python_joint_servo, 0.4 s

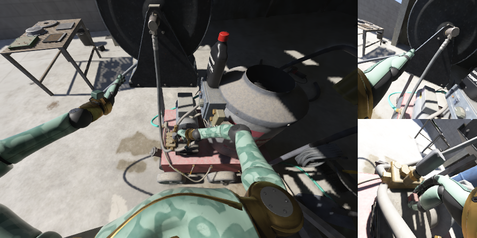R joints 71 28 56 71 30 15 -110, 453 -120 543, -1 0 -100, 86 51 -1, 21, tips 13 22 104, 17 55 105, 4 57 105. L joints 117 48 59 103 28 12 -21, 521 63 932, 25 -91 -34, -97 -26 0, 24, tips 47 -87 62, 22 -120 81, 3 -129 86. Torso joints 520. Head -14 54. Camera 127 -17 1250, 56 -14 -82, -25 -97 0
right.servo_j([1.231, 0.496, 0.974, 1.247, 0.522, 0.261, -1.919])
right.gripper.move(0.021)
right.move_thumb(0.013, 0.022, 0.104)
right.move_index(0.017, 0.055, 0.105)
right.move_middle(0.004, 0.057, 0.105)
left.servo_j([2.050, 0.837, 1.032, 1.806, 0.483, 0.217, -0.369])
left.gripper.move(0.024)
left.move_thumb(0.047, -0.087, 0.062)
left.move_index(0.022, -0.120, 0.081)
left.move_middle(0.003, -0.129, 0.086)
torso.move(0.520)
head.move(-0.249, 0.950)

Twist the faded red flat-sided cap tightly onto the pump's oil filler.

right.servo_j([1.209, 0.482, 0.977, 1.212, 0.514, 0.246, -1.916])
right.gripper.move(0.006)
right.move_thumb(0.014, 0.035, 0.101)
right.move_index(0.017, 0.047, 0.103)
right.move_middle(0.003, 0.052, 0.104)
left.servo_j([2.049, 0.832, 1.030, 1.798, 0.484, 0.213, -0.369])
left.move_thumb(0.048, -0.087, 0.063)
left.move_middle(0.004, -0.128, 0.087)
